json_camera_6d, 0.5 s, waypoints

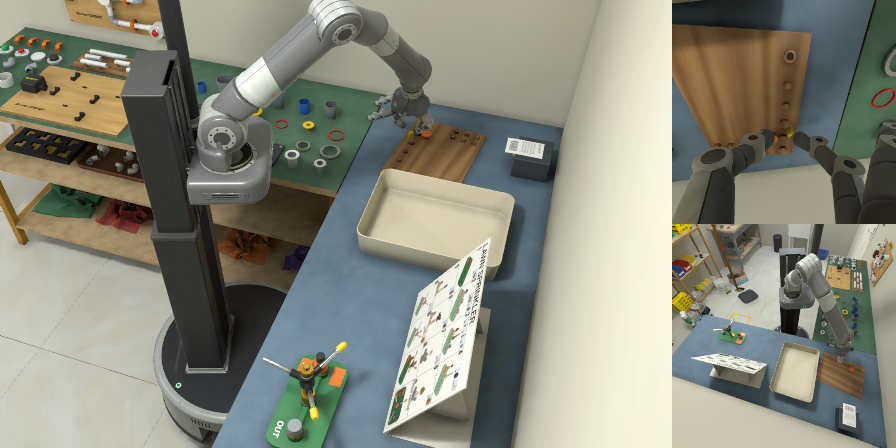R 230 -306 2102, 7 44 90, -89 -38 25, 24, tips 0 -25 176, 30 123 158, 0 22 178, -30 125 157. Base. Camera 1413, 0 -70 -71
{"arm": {"position": [0.230, -0.306, 2.102], "rotation": [-0.448, 0.817, -0.363, -0.892, -0.378, 0.249], "gripper": 0.024, "thumb": [0.000, -0.025, 0.176], "index": [0.030, 0.123, 0.158], "middle": [0.000, 0.022, 0.178], "ring": [-0.030, 0.125, 0.157]}, "base": [0.000, 0.000, 0.000]}

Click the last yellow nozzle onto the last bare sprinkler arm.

{"arm": {"position": [0.250, -0.337, 2.213], "rotation": [-0.447, 0.820, -0.358, -0.892, -0.375, 0.254], "gripper": 0.024, "thumb": [0.000, -0.025, 0.176], "index": [0.030, 0.125, 0.157], "middle": [0.000, 0.023, 0.178], "ring": [-0.030, 0.124, 0.157]}, "base": [0.000, 0.000, 0.000]}
